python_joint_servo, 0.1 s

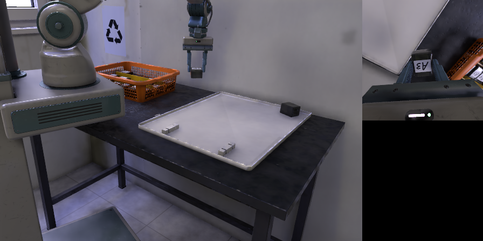R joints 25 38 36 109 -33 43 -26, 542 23 136, 0 0 -100, -83 56 0, 44. Torso joints 522. Base. Camera -158 -853 379, 54 75 -38, 82 -58 3
arm.servo_j([0.438, 0.667, 0.637, 1.907, -0.572, 0.755, -0.449])
arm.gripper.move(0.044)
torso.move(0.522)
base.move(0.000, 0.000, 0.000)

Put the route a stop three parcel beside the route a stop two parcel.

arm.servo_j([0.287, 0.642, 0.625, 1.925, -0.547, 0.749, -0.180])
arm.gripper.move(0.040)
